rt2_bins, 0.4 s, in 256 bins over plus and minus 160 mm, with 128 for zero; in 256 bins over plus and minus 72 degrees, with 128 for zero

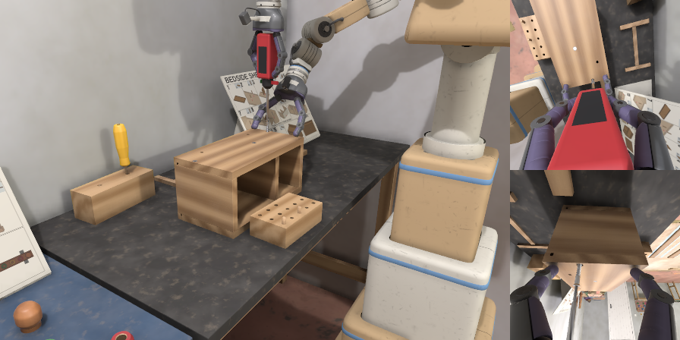R 412 94 163, 0 66 -75, -100 0 1, 111, tips 0 -64 145, 0 63 147. L 441 99 307, 2 1 -100, 98 -20 2, 34, tips 0 23 144, 0 -28 145. Base. Camera -109 963 430, 52 -77 -36, -83 -56 0

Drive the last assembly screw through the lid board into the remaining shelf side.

0 128 128 128 128 128 128 62 128 129 128 128 128 128 128 128 122 128 128 128 215 128 128 128 128 128 128 128 128 128
